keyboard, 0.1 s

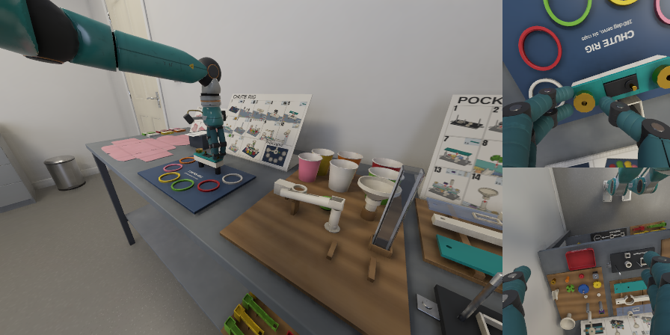R 358 -100 -207, 0 100 0, -70 0 72, 126, tips 0 -75 146, 12 74 147, -12 74 147. L -118 184 532, 0 100 0, -49 0 87, 29, tips 0 24 146, 12 -22 146, -12 -22 147. Base. Head 46 24. Camera 270, 0 41 91, 100 0 0

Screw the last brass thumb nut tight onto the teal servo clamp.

L> x5 thumb 0 -4 0 index 0 4 0 middle 0 5 0
